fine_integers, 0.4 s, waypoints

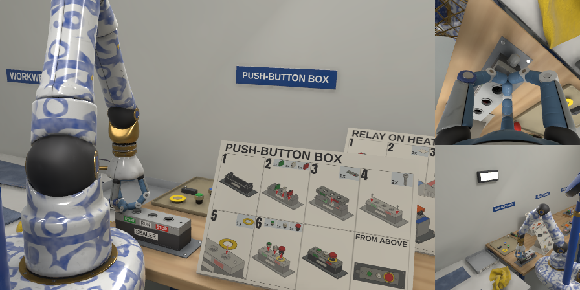R 389 74 62, -1 0 -100, 100 -8 -1, 4, tips 0 -10 131, 9 5 131, -9 5 131. Base. Camera -470 -409 468, 94 26 -23, 28 -96 3
38910,7420,6213,-23044,-21267,82,418,0,-962,13144,893,541,13138,-896,488,13138,0,0,0

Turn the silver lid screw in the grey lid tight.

38742,7406,6131,-26651,-16492,80,0,0,-744,13046,520,363,12937,-594,288,12958,-11,-1,1
